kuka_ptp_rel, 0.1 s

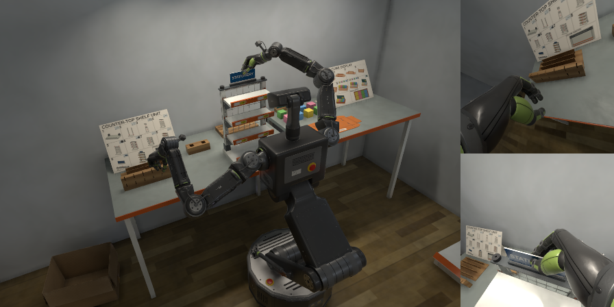R joints 141 24 -103 66 121 -59 59, 543 -19 1241, 11 63 -77, 99 -1 13, 0, tips 16 38 124, 21 52 126, 4 51 126, -12 51 122, -28 51 109. L joints 131 113 -89 114 71 -94 24, 293 579 942, 9 3 -100, -86 -50 -9, 16, tips 15 -32 124, 23 -62 125, 6 -63 125, -10 -40 66, -22 -39 60. Torso joints 240. Base. Camera -1017 736 1798, 78 -32 -53, -42 -91 -7

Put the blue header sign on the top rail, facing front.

L: GRIP(15.9)
